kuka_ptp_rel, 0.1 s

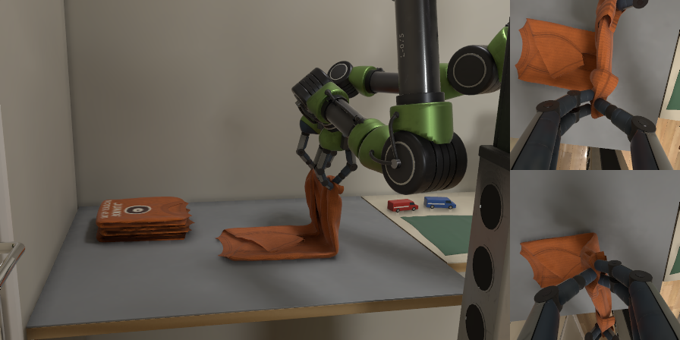R joints -43 45 44 36 -70 122, 518 282 987, -9 -1 -100, 10 -99 0, 0, tips 0 -6 142, 12 7 145, -12 9 145. L joints 24 -20 129 44 -102 87, 371 262 987, 22 3 -97, 24 -97 2, 0, tips 0 7 142, 12 -9 145, -12 -9 145. Torso joints 747. Base. Camera -810 469 1307, 97 -2 -24, -2 -100 2

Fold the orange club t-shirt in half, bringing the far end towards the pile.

R: PTP_REL {A1 0.34, A2 -0.61, A3 1.11, A4 -0.07, A5 -0.42, A6 0.30}
L: PTP_REL {A1 -0.77, A2 0.06, A3 0.04, A4 -0.07, A5 0.08, A6 0.29}
SET_base({forward 0.7, left 0.8, turn_left 0.29})
